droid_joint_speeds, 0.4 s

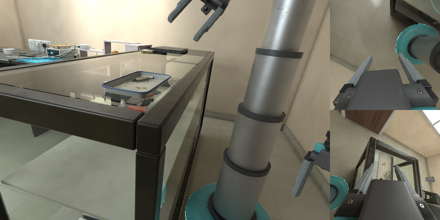R joints -16 30 -47 126 -27 -56 8, 296 -44 1069, 73 21 -65, 61 -63 48, 60. L joints -15 8 -11 37 0 -12 1, 79 236 716, 16 5 -99, -20 -98 -8, 78. Torso joints 546. Camera 546 327 1048, -46 -80 -38, -88 47 8

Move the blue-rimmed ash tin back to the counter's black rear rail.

done
